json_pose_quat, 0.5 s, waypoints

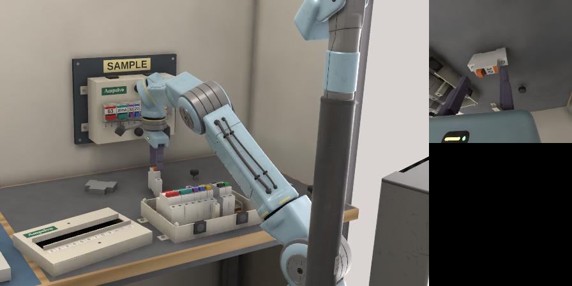R 677 -129 89, 0 0 -100, 89 -46 0, 56. Base. Camera -511 980 621, 63 -72 -28, -75 -66 4
{"arm": {"position": [0.677, -0.129, 0.089], "rotation": [0.001, 0.855, 0.518, -0.001], "gripper": 0.056}, "base": [0.000, 0.000, 0.000]}

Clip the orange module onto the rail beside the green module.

{"arm": {"position": [0.676, -0.128, 0.063], "rotation": [0.002, 0.855, 0.518, -0.003], "gripper": 0.038}}
